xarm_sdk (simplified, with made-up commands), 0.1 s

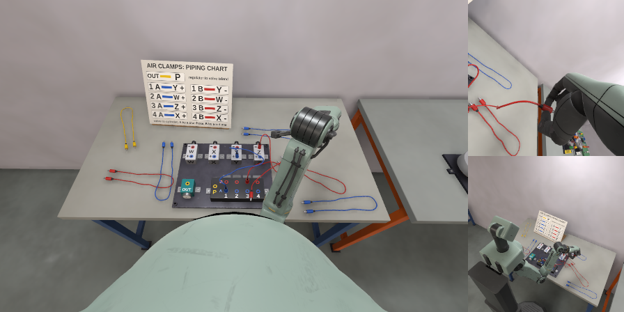R 531 -282 282, 4 -40 -91, 92 -35 19, 1, tips 22 41 128, 25 68 130, 8 54 76, -13 52 68. Base. Head 0 56. Camera 101 0 811, 56 0 -83, 0 -100 0
arm.set_servo_cartesian([531.1, -282.2, 282.0, 168.1, 20.9, 65.0])
arm.set_gripper_position(4)
arm.move_thumb(22.0, 41.4, 127.7)
arm.move_index(25.4, 68.3, 130.0)
arm.move_middle(8.4, 53.8, 76.0)
arm.move_ring(-13.5, 52.2, 67.6)
base.move(0.0, 0.0, 0.0)
head.move(0.1, 56.0)

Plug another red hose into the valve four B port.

arm.set_servo_cartesian([529.8, -267.2, 324.4, 165.9, 25.4, 55.6])
arm.set_gripper_position(0)
arm.move_thumb(23.3, 50.6, 124.1)
arm.move_index(26.7, 58.9, 125.1)
arm.move_middle(8.4, 53.8, 75.9)
arm.move_ring(-13.5, 52.3, 67.6)
base.move(-0.1, 0.0, 0.0)
